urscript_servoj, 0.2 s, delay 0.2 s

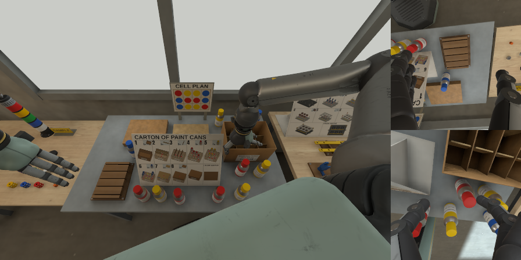R joints 101 61 -121 127 -75 -11 -114, 386 -327 212, 0 -10 -99, -4 -99 10, 75, tips 0 -52 145, 23 102 129, 0 41 147, -23 103 129. L joints 135 60 -130 121 -80 18 24, 440 339 375, -1 0 -100, 50 86 -1, 126, tips 0 76 145, 23 -74 147, 0 -74 147, -23 -74 147. Torso joints 865. Base. Camera 125 -26 804, 57 -21 -79, -34 -94 0
servoj([1.7650, 1.0700, -2.1049, 2.2186, -1.3151, -0.1915, -1.9900]) # right
rq_move(103) # right
set_thumb([0.000, -0.052, 0.145]) # right
set_index([0.023, 0.102, 0.129]) # right
set_middle([0.000, 0.041, 0.147]) # right
set_ring([-0.023, 0.103, 0.129]) # right
servoj([2.3518, 1.0448, -2.2754, 2.1040, -1.3896, 0.3196, 0.4254]) # left
rq_move(0) # left
set_thumb([0.000, 0.076, 0.145]) # left
set_index([0.023, -0.074, 0.147]) # left
set_middle([0.000, -0.074, 0.147]) # left
set_ring([-0.023, -0.074, 0.147]) # left
set_torso([0.865])
set_base([0.000, 0.000, 0.0000])

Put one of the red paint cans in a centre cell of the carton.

servoj([1.7600, 0.7295, -2.1045, 2.3715, -1.2766, -0.2065, -1.7083]) # right
rq_move(148) # right
set_thumb([0.000, -0.039, 0.145]) # right
set_middle([0.000, 0.031, 0.147]) # right
set_ring([-0.023, 0.102, 0.129]) # right
servoj([2.3528, 1.0463, -2.2754, 2.1048, -1.3900, 0.3196, 0.4249]) # left
set_base([0.000, 0.000, -0.0003])
